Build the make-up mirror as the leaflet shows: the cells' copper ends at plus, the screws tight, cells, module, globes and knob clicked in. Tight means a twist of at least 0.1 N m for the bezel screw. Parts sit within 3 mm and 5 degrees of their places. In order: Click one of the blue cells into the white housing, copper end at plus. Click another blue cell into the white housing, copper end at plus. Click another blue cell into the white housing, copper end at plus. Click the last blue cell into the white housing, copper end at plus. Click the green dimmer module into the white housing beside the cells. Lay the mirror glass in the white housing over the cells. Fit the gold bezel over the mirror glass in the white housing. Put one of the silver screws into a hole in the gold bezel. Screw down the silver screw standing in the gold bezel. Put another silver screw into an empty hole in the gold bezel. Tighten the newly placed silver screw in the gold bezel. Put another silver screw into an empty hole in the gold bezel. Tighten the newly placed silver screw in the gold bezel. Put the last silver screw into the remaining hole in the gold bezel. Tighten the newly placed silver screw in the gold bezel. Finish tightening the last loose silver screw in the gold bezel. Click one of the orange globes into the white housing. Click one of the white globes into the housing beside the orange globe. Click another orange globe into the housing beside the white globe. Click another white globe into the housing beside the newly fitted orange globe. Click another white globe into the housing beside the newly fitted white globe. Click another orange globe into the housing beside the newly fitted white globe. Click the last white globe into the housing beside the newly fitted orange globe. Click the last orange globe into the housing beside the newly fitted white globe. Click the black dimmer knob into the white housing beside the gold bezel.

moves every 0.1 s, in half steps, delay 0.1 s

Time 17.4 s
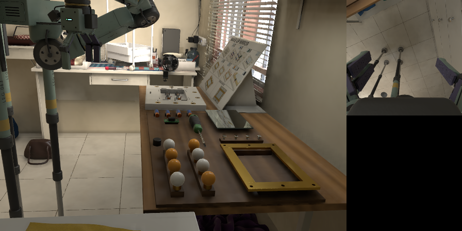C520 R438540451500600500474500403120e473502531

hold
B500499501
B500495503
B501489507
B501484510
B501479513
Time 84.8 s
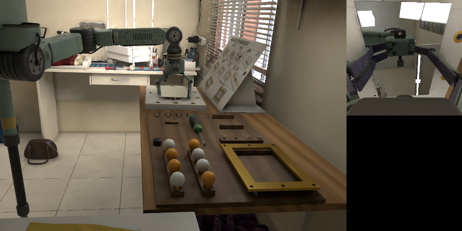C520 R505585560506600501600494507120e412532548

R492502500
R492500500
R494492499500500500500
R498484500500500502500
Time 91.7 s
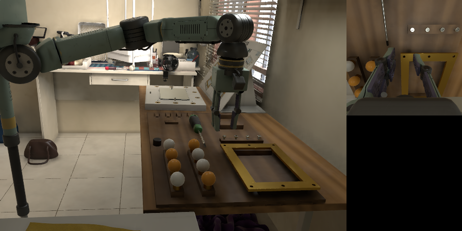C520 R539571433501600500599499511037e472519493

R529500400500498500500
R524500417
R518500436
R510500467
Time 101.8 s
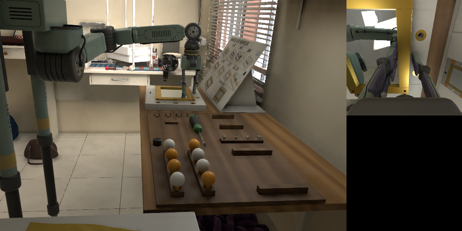C520 R521581561501600500600499507032e431531553

R500444492500500500488
R504444460
R507466424
R508484404500498500500
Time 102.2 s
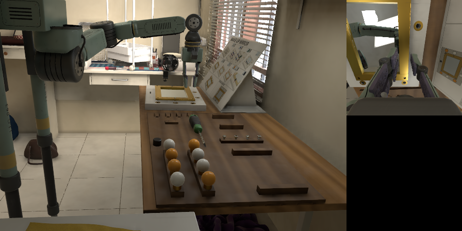C520 R521572555501600500600499507022e432526552

R510494398
R510500396e523500496
R510502398500498502500e532500494
R510500396
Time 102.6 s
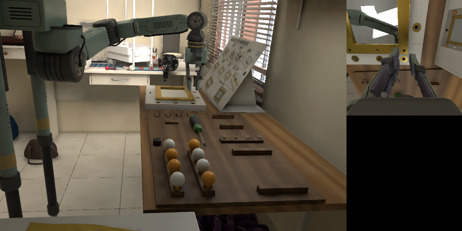C520 R523570533501600501600499508020e435524551

R510498394
R510500394
R510502398498498500500
R508500394
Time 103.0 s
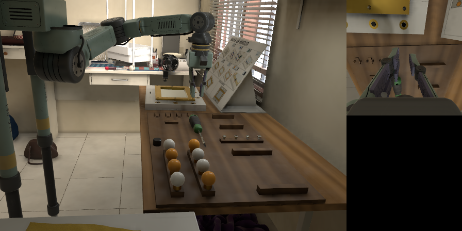C520 R525570510500600501600500509020e443522549

R510500398498498500500
R513500399
R518500398
R524500397
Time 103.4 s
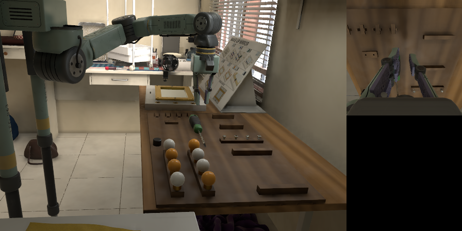C520 R528570488500600500599499510020e455520544

R532500400500498500500
R537500403
R541500404498498500500
R540502408
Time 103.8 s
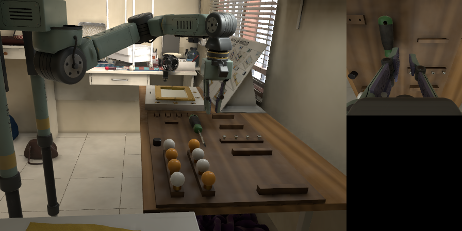C520 R535570466500600501599500511020e472517533

R539508414
R528526440
R514540472
R503528493
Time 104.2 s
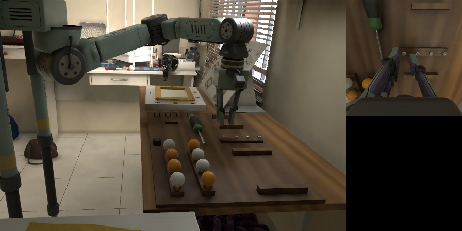C520 R542574451500600501599500512020e485517521

hold
hold
R500500502500498500500
hold
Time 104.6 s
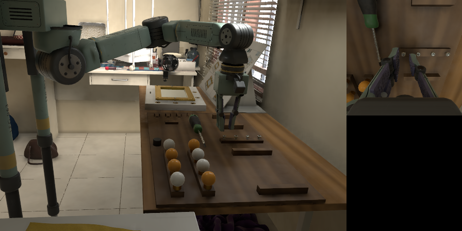C520 R542577450500600500599500512020e486519521

hold
R500518498
R501534496
R501534496
